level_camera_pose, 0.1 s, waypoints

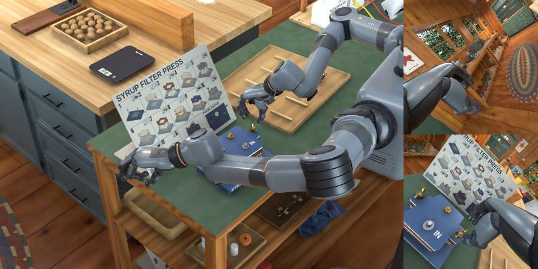R 132 1131 1409, 1 100 0, -80 0 60, 34, tips 17 22 123, 26 72 125, 6 73 125, -13 40 66. L -192 1029 1039, -43 90 1, 90 43 -9, 46, tips 17 -15 124, 26 -78 125, 6 -78 125, -13 -40 67. Base. Camera 1294, -2 65 76, 100 3 0
R533783602501600500420500560034t500500500i500500500m500500500r500500500 L452757510457590501590543491046t500500500i500500500m500500500r500500500 B500500500

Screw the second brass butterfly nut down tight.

R533785603501600500409501541035 L452757509456590501590544491046t500501499m500499500 B500500501
